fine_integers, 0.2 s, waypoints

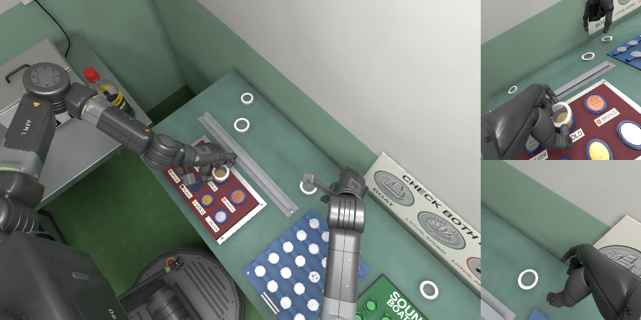R 644 -113 83, -4 24 -97, 99 16 0, 48, tips 15 4 124, 15 90 124, 6 43 74, -10 40 66, -21 39 59. L 446 138 41, -2 -25 -97, -100 10 0, 29, tips 17 -17 107, 16 -78 108, 6 -44 67, -10 -41 60, -22 -40 55. Base. Camera 337 -203 911, 19 35 -92, 76 -64 -9
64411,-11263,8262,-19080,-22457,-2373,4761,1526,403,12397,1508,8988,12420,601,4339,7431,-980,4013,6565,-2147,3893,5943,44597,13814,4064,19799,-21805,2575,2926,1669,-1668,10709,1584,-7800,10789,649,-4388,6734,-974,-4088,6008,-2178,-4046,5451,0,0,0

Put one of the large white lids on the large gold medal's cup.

64425,-11268,8197,-19076,-22457,-2359,4762,1518,395,12348,1512,8983,12423,603,4343,7369,-981,4007,6568,-2122,3889,5937,44063,14003,3547,19757,-21804,2510,1468,1663,-1928,10644,1617,-7458,10704,647,-4389,6724,-992,-4020,6063,-2148,-4047,5441,-1,-1,0
